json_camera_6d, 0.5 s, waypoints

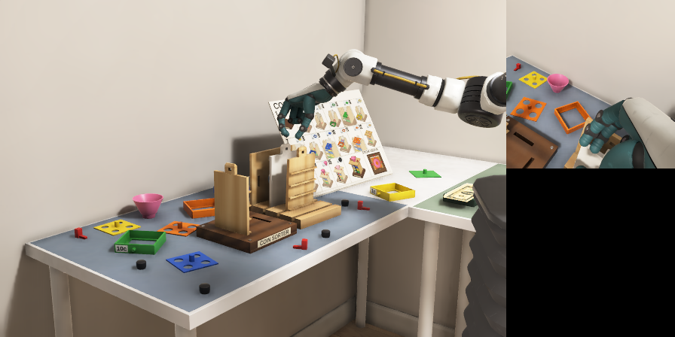R 97 -90 1548, -27 96 -6, -85 -21 49, 21, tips 15 29 124, 24 64 125, 6 65 125, -10 40 66, -22 39 60. Base. Camera 516, -1 -97 -24
{"arm": {"position": [0.097, -0.090, 1.548], "rotation": [-0.462, -0.180, -0.868, -0.845, -0.207, 0.493], "gripper": 0.021, "thumb": [0.015, 0.029, 0.124], "index": [0.024, 0.064, 0.125], "middle": [0.006, 0.065, 0.125], "ring": [-0.010, 0.040, 0.066], "little": [-0.022, 0.039, 0.060]}, "base": [0.000, 0.000, 0.000]}

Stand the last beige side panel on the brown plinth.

{"arm": {"position": [0.121, -0.084, 1.577], "rotation": [-0.622, -0.293, -0.726, -0.711, -0.179, 0.680], "gripper": 0.021, "thumb": [0.015, 0.029, 0.124], "index": [0.024, 0.065, 0.125], "middle": [0.006, 0.065, 0.125], "ring": [-0.010, 0.040, 0.066], "little": [-0.021, 0.039, 0.060]}, "base": [0.000, 0.000, 0.000]}
